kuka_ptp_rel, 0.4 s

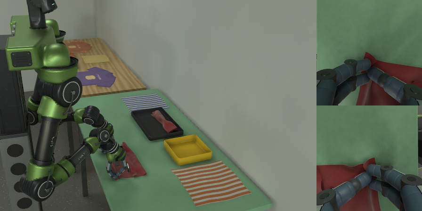R joints -36 -30 135 -25 -74 -141, 302 -115 15, 0 1 -100, -100 6 0, 0, tips 0 -6 143, 12 5 144, -12 5 144. L joints -38 -30 135 -28 -76 -135, 298 116 14, 0 0 -100, 99 14 0, 0, tips 0 6 142, 12 -6 144, -12 -6 144. Torso joints 637. Base. Camera 19 -1424 1014, 31 85 -43, 94 -33 3

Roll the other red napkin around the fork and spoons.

R: PTP_REL {A1 0.12, A2 0.19, A3 1.85, A4 0.47, A5 -1.02, A6 -1.84}
L: PTP_REL {A1 0.85, A2 0.15, A3 1.97, A4 1.43, A5 -0.70, A6 -3.10}
L: SET_thumb({thumb_x 0.0, thumb_y -1.9, thumb_z -0.4})
